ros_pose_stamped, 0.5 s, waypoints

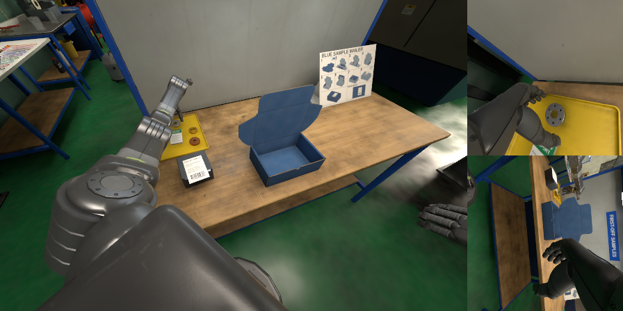R 469 -266 1008, 57 5 -82, -9 100 0, 57, tips 15 11 125, 21 83 126, 4 83 125, -12 83 122, -28 86 109. L 417 757 906, 0 -1 -100, 25 -97 1, 86, tips 15 3 124, 21 -98 125, 3 -97 125, -13 -98 122, -27 -95 107. Base. Head 39 49. Camera 58 51 1432, 50 41 -76, 63 -78 -1
right_pose: {position: {x: 0.4689, y: -0.2665, z: 1.0084}, orientation: {x: -0.043, y: 0.953, z: 0.012, w: 0.300}}
right_gripper: {position: 0.0571}
right_thumb: {thumb_x: 0.0152, thumb_y: 0.0107, thumb_z: 0.1248}
right_index: {index_x: 0.0212, index_y: 0.0830, index_z: 0.1256}
right_middle: {middle_x: 0.0039, middle_y: 0.0826, middle_z: 0.1253}
right_ring: {ring_x: -0.0125, ring_y: 0.0832, ring_z: 0.1218}
right_little: {little_x: -0.0278, little_y: 0.0857, little_z: 0.1093}
left_pose: {position: {x: 0.4172, y: 0.7572, z: 0.9060}, orientation: {x: 0.992, y: 0.124, z: -0.003, w: 0.007}}
left_gripper: {position: 0.0857}
left_thumb: {thumb_x: 0.0150, thumb_y: 0.0034, thumb_z: 0.1242}
left_index: {index_x: 0.0211, index_y: -0.0977, index_z: 0.1254}
left_middle: {middle_x: 0.0035, middle_y: -0.0969, middle_z: 0.1253}
left_ring: {ring_x: -0.0125, ring_y: -0.0976, ring_z: 0.1219}
left_little: {little_x: -0.0267, little_y: -0.0945, little_z: 0.1071}
base: {forward: 0.0000, left: 0.0000, turn_left: 0.000}
head: {pan: 0.681, tilt: 0.850}

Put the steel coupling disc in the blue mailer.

right_pose: {position: {x: 0.4688, y: -0.2665, z: 1.0085}, orientation: {x: -0.043, y: 0.953, z: 0.012, w: 0.300}}
right_gripper: {position: 0.0569}
right_thumb: {thumb_x: 0.0153, thumb_y: 0.0108, thumb_z: 0.1248}
right_index: {index_x: 0.0212, index_y: 0.0832, index_z: 0.1256}
right_middle: {middle_x: 0.0039, middle_y: 0.0828, middle_z: 0.1254}
right_ring: {ring_x: -0.0125, ring_y: 0.0834, ring_z: 0.1218}
right_little: {little_x: -0.0279, little_y: 0.0856, little_z: 0.1093}
left_pose: {position: {x: 0.4183, y: 0.7593, z: 0.9045}, orientation: {x: 0.992, y: 0.124, z: -0.001, w: 0.003}}
left_thumb: {thumb_x: 0.0151, thumb_y: 0.0033, thumb_z: 0.1243}
left_middle: {middle_x: 0.0035, middle_y: -0.0971, middle_z: 0.1253}
left_ring: {ring_x: -0.0125, ring_y: -0.0977, ring_z: 0.1219}
left_little: {little_x: -0.0276, little_y: -0.0980, little_z: 0.1051}
head: {pan: 0.678, tilt: 0.851}
